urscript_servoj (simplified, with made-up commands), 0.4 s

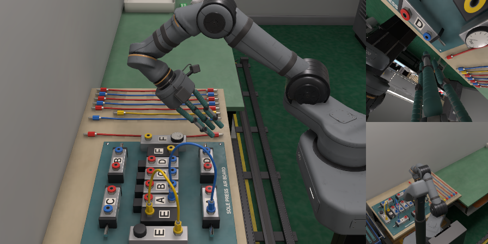R joints 60 -48 49 84 -39 108 -130, 365 -206 98, -67 8 -74, 73 -7 -68, 28. Torso joints 862. Base. Camera 460 806 853, 0 -81 -59, -100 0 1
servoj([1.0468, -0.8337, 0.8602, 1.4653, -0.6732, 1.8890, -2.2615])
rq_move(199)
set_torso([0.862])
set_base([0.000, 0.000, 0.0000])

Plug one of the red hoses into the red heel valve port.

servoj([0.8476, -0.5294, 1.1238, 1.1983, -1.0001, 2.0463, -2.5464])
set_base([0.000, 0.000, -0.0004])
